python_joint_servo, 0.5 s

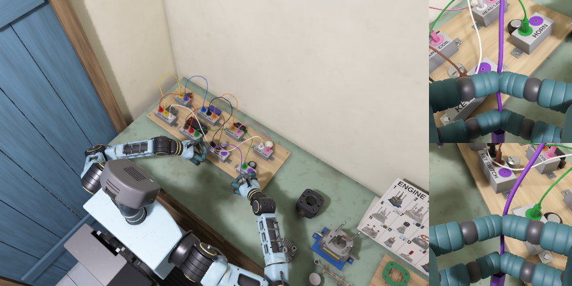R joints 27 66 -40 123 89 -37 58, 472 -117 148, 41 75 -52, 90 -43 9, 0, tips 19 -4 109, 19 6 109, -19 5 110, -19 -5 110. L joints 20 48 -35 132 39 -54 97, 482 78 148, 63 -55 -55, -72 -68 -15, 0, tips 19 4 109, 19 -6 109, -19 -5 110, -19 5 110. Torso joints 697. Base. Camera -46 -428 1408, 40 34 -85, 61 -79 -3
right.servo_j([0.472, 1.157, -0.699, 2.140, 1.553, -0.650, 1.005])
right.gripper.move(0.000)
right.move_thumb(0.019, -0.004, 0.109)
right.move_index(0.019, 0.006, 0.109)
right.move_middle(-0.019, 0.005, 0.110)
right.move_ring(-0.019, -0.005, 0.110)
left.servo_j([0.345, 0.840, -0.619, 2.298, 0.679, -0.943, 1.692])
left.gripper.move(0.000)
left.move_thumb(0.019, 0.004, 0.109)
left.move_index(0.019, -0.006, 0.109)
left.move_middle(-0.019, -0.005, 0.110)
left.move_ring(-0.019, 0.005, 0.110)
torso.move(0.697)
base.move(0.000, 0.000, 0.000)

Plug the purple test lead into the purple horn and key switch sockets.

right.servo_j([0.243, 0.829, -0.548, 2.155, 0.524, -0.588, 1.892])
right.move_thumb(0.019, 0.014, 0.090)
right.move_index(0.019, -0.019, 0.078)
right.move_middle(-0.019, -0.020, 0.076)
right.move_ring(-0.019, 0.020, 0.076)
left.servo_j([0.242, 0.292, -0.710, 2.120, -0.354, -1.129, 2.236])
left.move_thumb(0.019, -0.014, 0.089)
left.move_index(0.019, 0.019, 0.077)
left.move_middle(-0.019, 0.020, 0.077)
left.move_ring(-0.019, -0.020, 0.077)
